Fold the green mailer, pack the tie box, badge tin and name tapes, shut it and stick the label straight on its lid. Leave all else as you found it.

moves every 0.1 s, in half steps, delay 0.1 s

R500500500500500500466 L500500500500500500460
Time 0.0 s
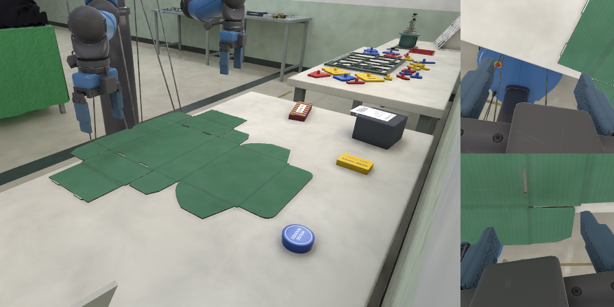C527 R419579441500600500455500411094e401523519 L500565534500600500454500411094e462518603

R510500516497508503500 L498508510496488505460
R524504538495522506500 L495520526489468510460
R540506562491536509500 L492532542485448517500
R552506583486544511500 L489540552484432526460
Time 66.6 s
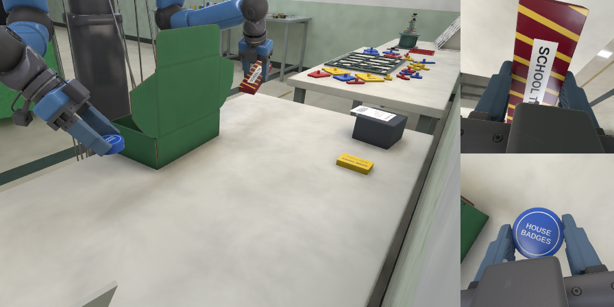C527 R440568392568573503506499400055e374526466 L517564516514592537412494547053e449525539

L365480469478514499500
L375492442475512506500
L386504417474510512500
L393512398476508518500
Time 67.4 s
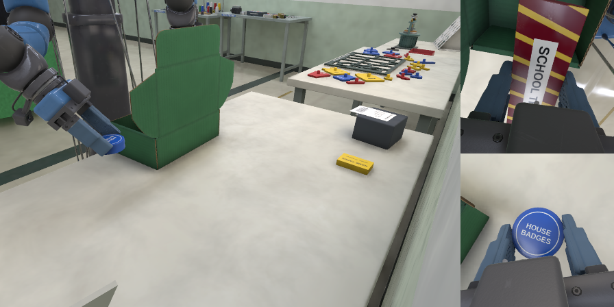C527 R440568393568573503506498400055e374526466 L466565481507600506418502557053e458522558

L435544430491496511500
L464532459492496507500
L487512485
hold
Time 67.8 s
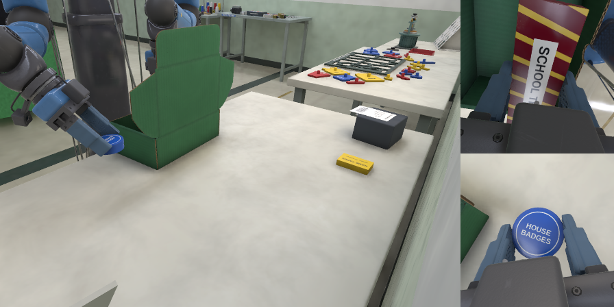C527 R440568392568573503506499400055e374526466 L454572468500600500417500555053e461524547

hold
L498526499500502500500
L499554497500504500500
L501570498
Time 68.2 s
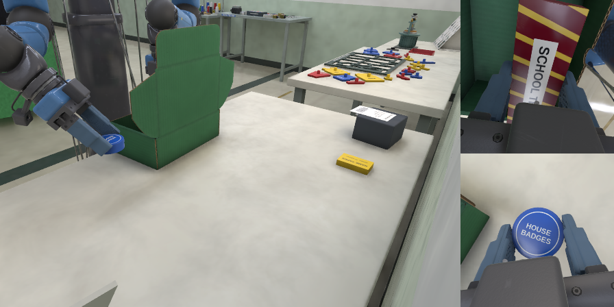C527 R440568393568573503506498400055e374526466 L454576468500600500417500556053e461524547

L502574501
L499566502
L499554502
L500540500
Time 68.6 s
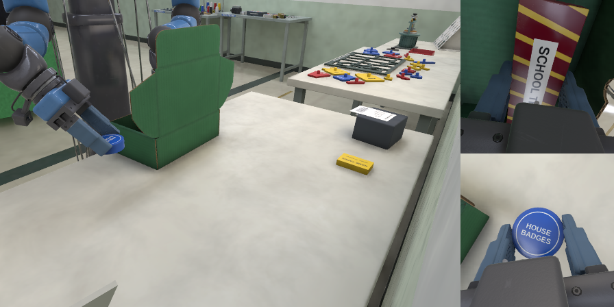C527 R440568393568573503506498400055e374526466 L454592468500600500418500557053e461524547

L500528500500500500513
L500514500
hold
hold
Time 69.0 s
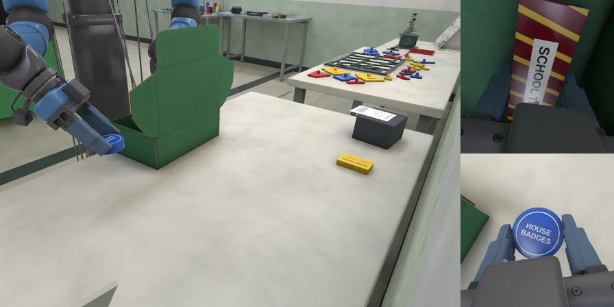C527 R440568393568573503506498400055e374526466 L454597468500600500418500557054e461524547

hold
hold
hold
hold
R485530522505496513500 L500464500
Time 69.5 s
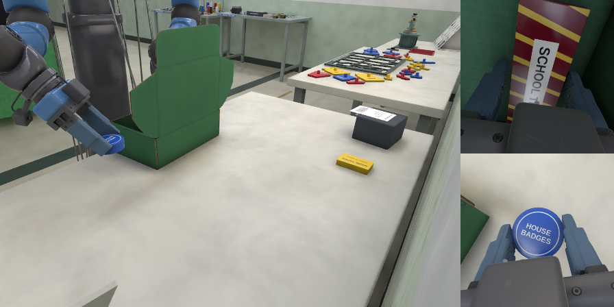C527 R440568393568573503506499400055e374526466 L454597468500600500418500557066e461524547

R476556546511494525500 L501424498500500500506
R491548566515496520500 L500392500
R508530574516500512500 L507378510501498498500
R511514549 L540404547502486492500
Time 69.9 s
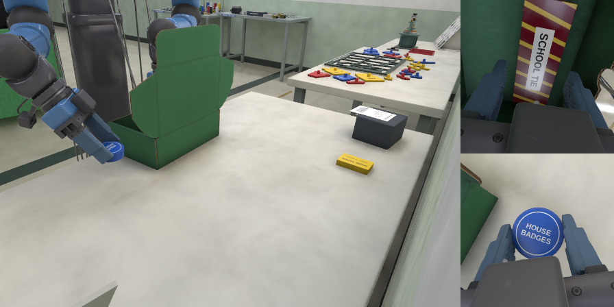C527 R437576401558581511509507401055e373526469 L454582468500600500418500557066e461524548

L575442585501474483500
R501498503 L594470603502470477500
L600484608503468475500
L606494604503466470500
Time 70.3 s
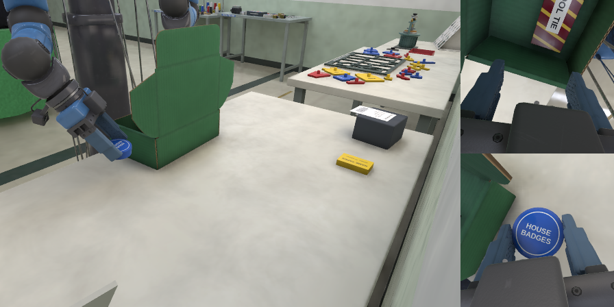C527 R439578408557581513508511401055e371525472 L468567483511599501410509543072e458521562

L611496598505466465500
L621498587507468461500
L631500574508470458500
L639504553510472459500
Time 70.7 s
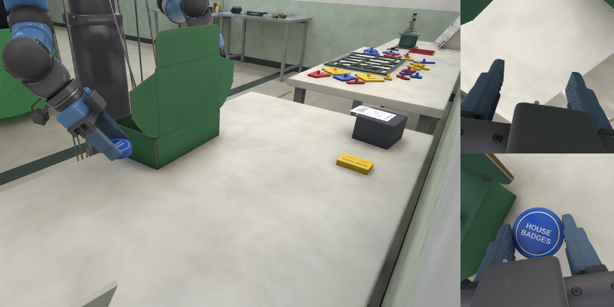C527 R439578408557581513508511401055e371525472 L493566505532594509407530521072e442514572

L644506531510474463500
L644506503505474469500
L639508476497474477500
L622512440484472486500
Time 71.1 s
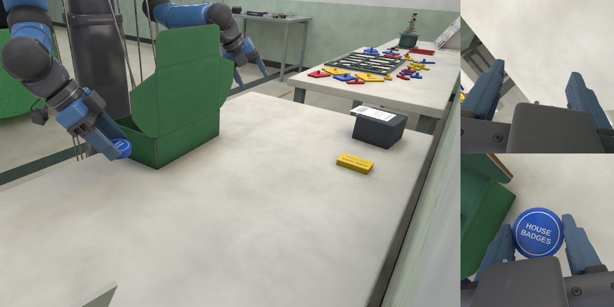C527 R439578408557581513508511401055e371525472 L523568512552582523415553505072e437520555

L604514409470470493500
L589514389458472500500
L578516379454474505500
L571516374450474508500
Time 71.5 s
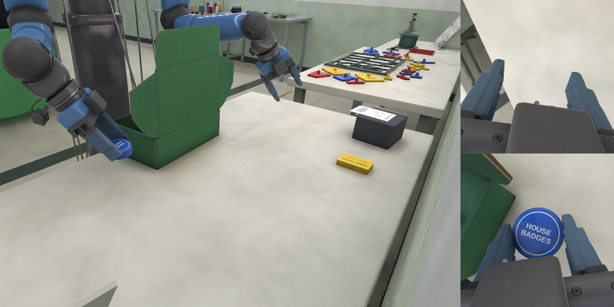C527 R439578408556581513508511401055e371525472 L547571494552584518420555475072e456526535

L570514372448474511500
L570514372448476513500
L568514371449476516500
L565518369449476514500
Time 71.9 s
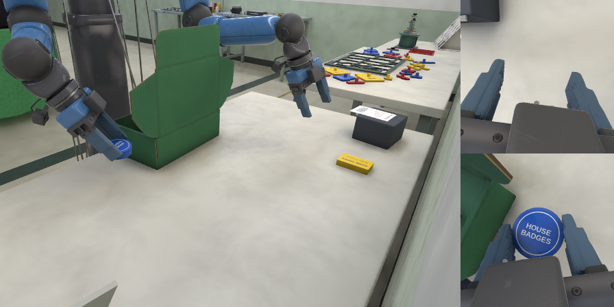C527 R439578408557581513508511401055e371525472 L563575466544590494425533443072e475524519

L560520374453478511500
L546528396463482505500
L529532423472486498500
L512522459484492497500
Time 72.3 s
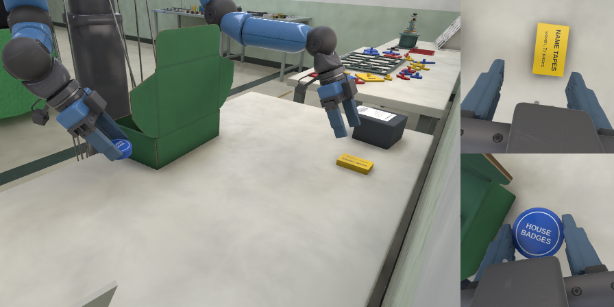C527 R439578408556581513508511401055e371525472 L576580439539587472435505424072e491516506

L503506488494498499500
hold
L499500502
hold
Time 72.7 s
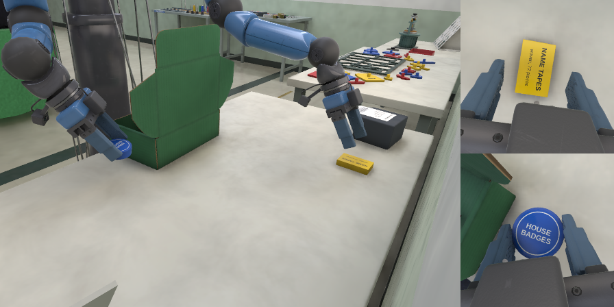C527 R439578408557581513508511401055e371525472 L578583434541585467437500422072e494514503

hold
hold
R499500497 L500500500
L500500500
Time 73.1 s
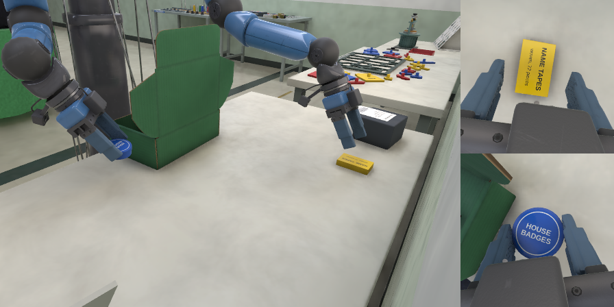C527 R439578408557581513508511401055e371525472 L577583434541585467437500422072e494514503

hold
hold
L504526495500500500492
L508552493500498500500
L510556493
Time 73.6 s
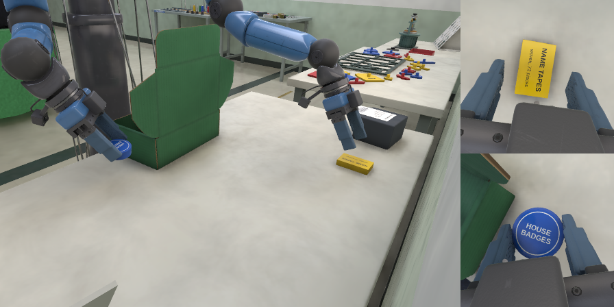C527 R439578407557581513508511401055e372525472 L578585433541585467437500422072e495513502

L508548493
L504532495500500500492
L500518500
L499506502500500500492
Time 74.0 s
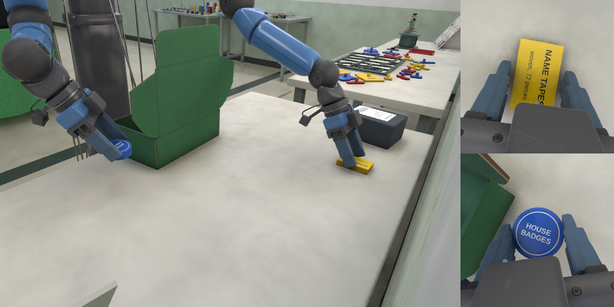C527 R439578407557581513508511401055e371525472 L580596432541585467438500422056e501508496

hold
L500498500500500500492
hold
R497496505501500503500 L500496500
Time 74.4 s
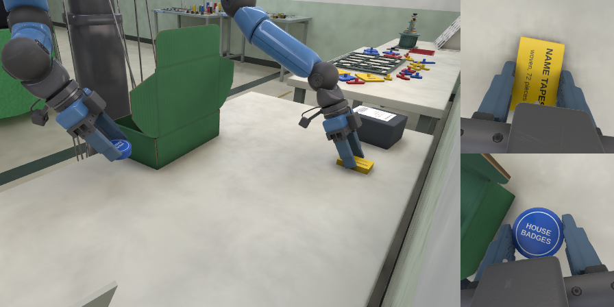C527 R439578407557581513508511401055e371525472 L580597432541585467438500422049e502507496

R484482526504506511500 L500474500
R474466552505514518500 L497450503
R486446577503518521500 L491436509
R510434593503520521500 L485436513
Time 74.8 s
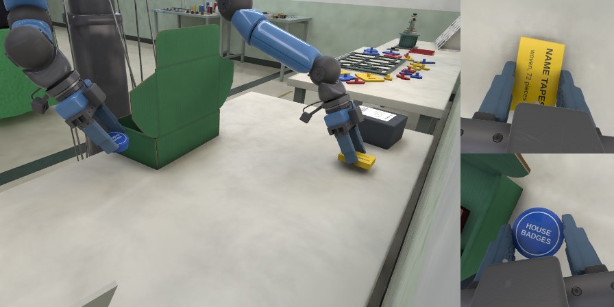C527 R436575413551585512502513401055e368525477 L580591432541585467438500422048e499510499

R536450598502514519500 L490460508
R557474597502508514500 L497488501
R568490595499504513500
R574498593497504512500
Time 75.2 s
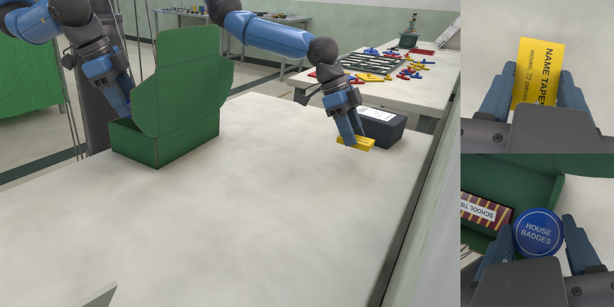C527 R442564434539592508488513402055e358523479 L577582434542585467438500422048e494514503

R581504592495504511500
R588510591491502509500
R586516577490502508500
R573524556490502507500
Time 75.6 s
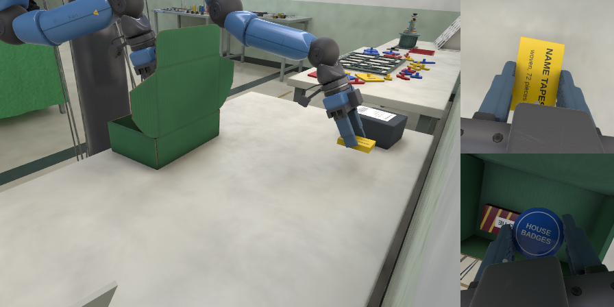C527 R459565454531595501484506401055e364525467 L578583433541585467438500422048e494514503

R549520532493500506500
R521508512
hold
hold
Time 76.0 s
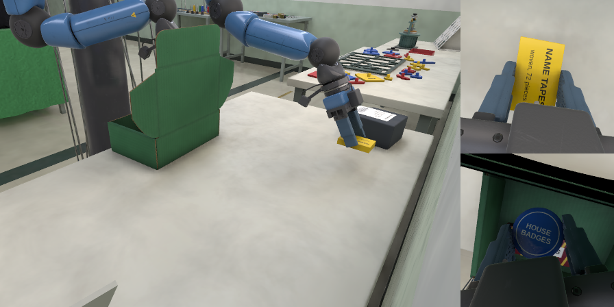C527 R470568463526596496483500401055e376526465 L578583434541585467438500422048e494514503

hold
hold
R503528499
R502556496
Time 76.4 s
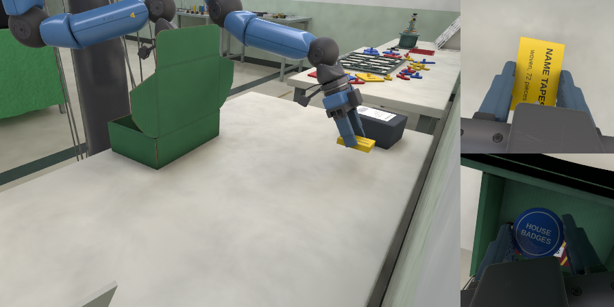C527 R470568463527596496484500401055e376526465 L577582434541585467438500422048e494514503

R499572497499500497500
R498574499
R497566501
R500554500
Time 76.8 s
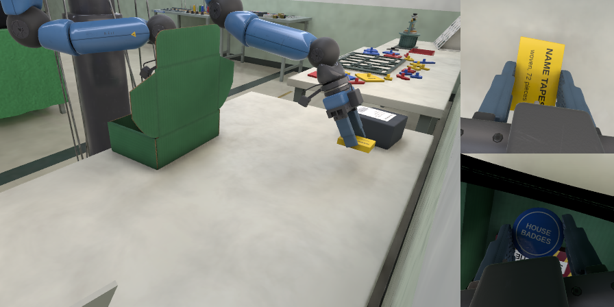C527 R470583462527596495484500401055e374526465 L578583433541585467438500422048e494514503

R500540500
R500528500
R500518500
R500512500
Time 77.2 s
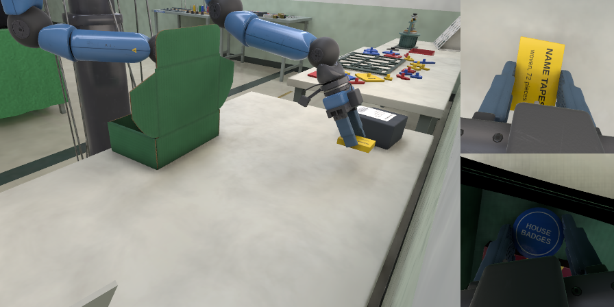C527 R470593462528596495484500401055e375526465 L578583434541585467438500422048e494514503

R502510501
R503512499499500502513
R503510499
hold
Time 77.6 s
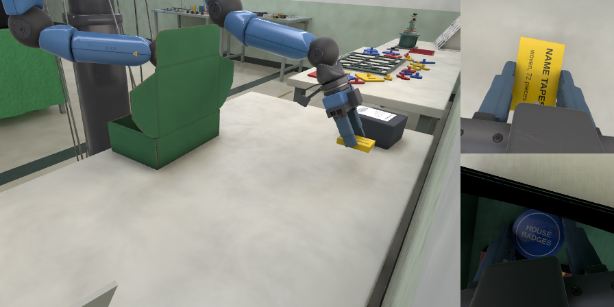C527 R471595462528596495484500401055e376526465 L577582434541585467438500422048e494514503

R500500500
hold
hold
hold
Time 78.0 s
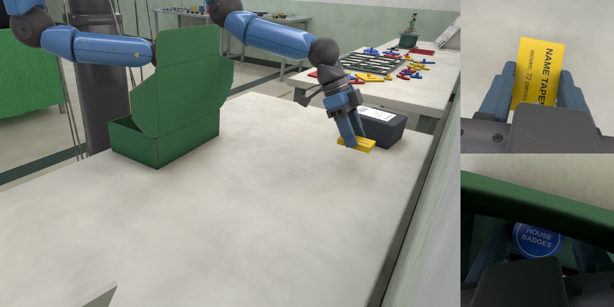C527 R471596462527596495484500401068e376526465 L578583433541585467438500422048e494514503

hold
hold
R502460501 L482484529501494507500
R500418500500500500492 L459464560502488514500
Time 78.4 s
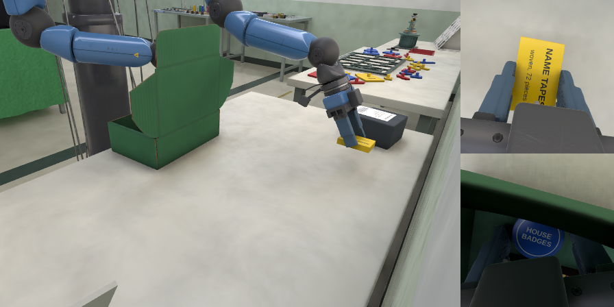C527 R471595462527596495484500401068e376526465 L577582434541585468438500421048e494514503

R492390498503502499500 L439450584506482516500
R481378493504510500500 L424444599509480515500
R444398468512534499500 L416442606509478513500
R402428440521560497492 L412442605511474509500
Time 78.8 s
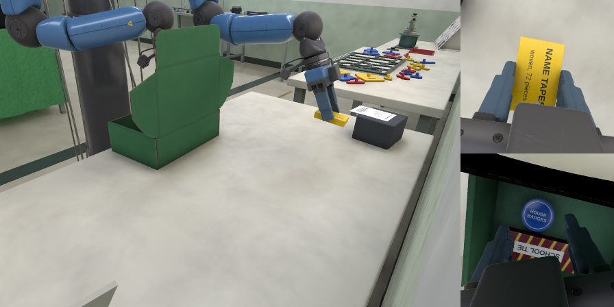C527 R468571460528596496477503403060e373526465 L563571454535591477450497413048e481521514

R381452423526576496500 L408444605514474509500
R376464421525584498492 L405448606515474507500
R375470423522588499500 L405454606516474503500
R380472425520588500492 L406460604519474502500
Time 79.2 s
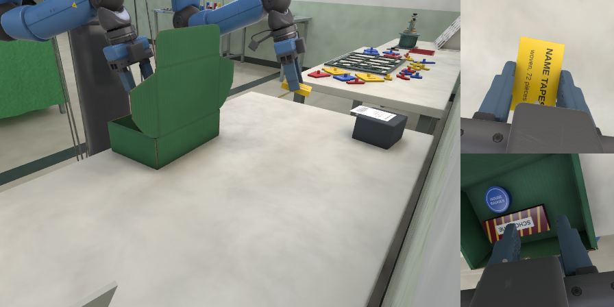C527 R442560444528596498428520433044e355523472 L542559477533594492468503405048e465526528

R397476437515578500500 L401468604520474500500
R417482451511564501500 L393474603519474498500
R450490470505540503500 L385482592515478500500
R481498489 L377488576511486505500
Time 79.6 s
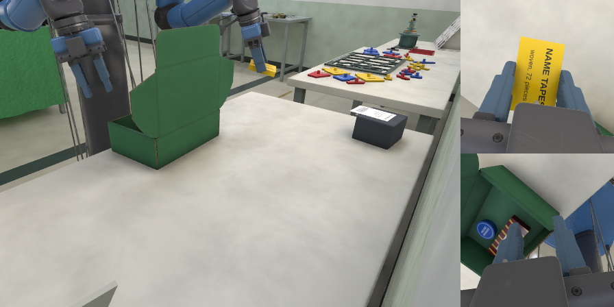C527 R422556431527596494405525481036e350520488 L519552499534593510486516402048e448524543

L373498536505498509500
R498500499500500500500 L374510497500510513500
L383520462496520518500
L397526428492526518500
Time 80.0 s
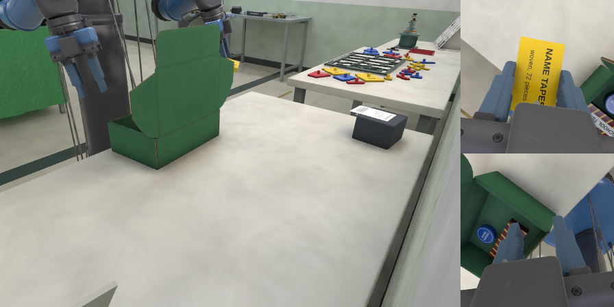C527 R420556431526596494405525484036e351519489 L492552504528595513483518403048e442518565

L404528403488530516500
L410528386486534516500
L413528374484534515500
L417528369484530510500
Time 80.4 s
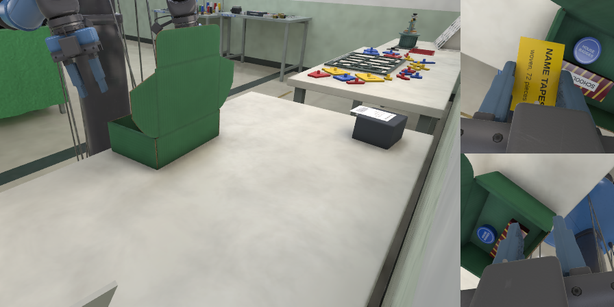C527 R421556430526596493404525484036e351519489 L472558482518598499460506409048e458520562

L425526366484524506500
L438526361486520502500
L453528368492514498500
L467528390499506493500
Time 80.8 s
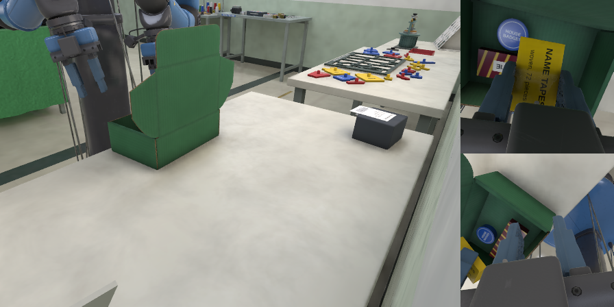C527 R421556430526596493404525484036e351519489 L457565453515598487445497417048e461525541

L478522424502502492500
L489510462
L498502490500500500500
hold
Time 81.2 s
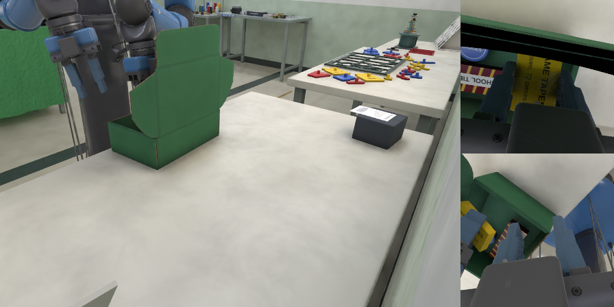C527 R421556430526596494404525484036e351519489 L454569439519597488443500418048e458525524

hold
hold
L499526497
L498554495
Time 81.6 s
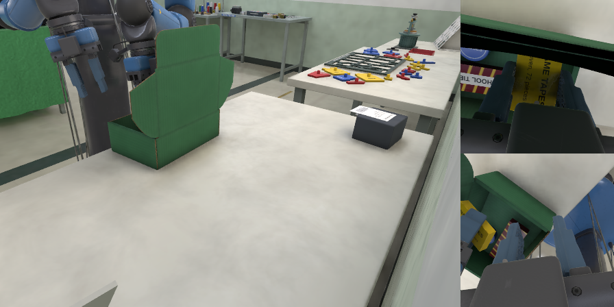C527 R421556431526596493404525484036e351519489 L454569439518598487443500418048e458525524

L499568497
L500572500
L499566502
L499556502
